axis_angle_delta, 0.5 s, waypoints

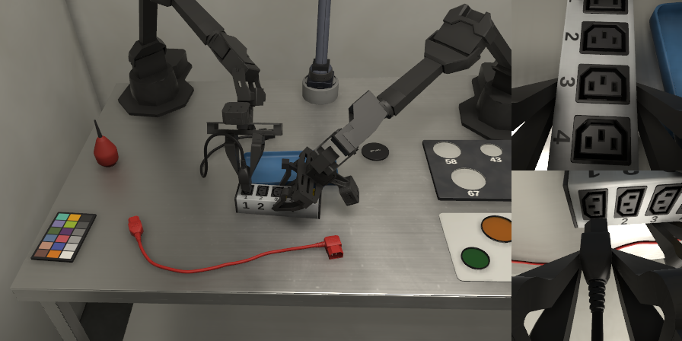R 461 -106 101, 57 5 -82, -6 100 2, 21. L 454 -37 26, 6 -63 -78, -100 -4 -5, 50. Camera 1181 110 762, -73 -19 -66, -20 98 -6

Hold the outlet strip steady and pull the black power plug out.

right position: -0.2 0.3 0.0; rotation: -0.53 0.17 0.83 0.7; gripper: 1.7
left rotation: -0.15 0.13 -0.98 0.1; gripper: 4.5
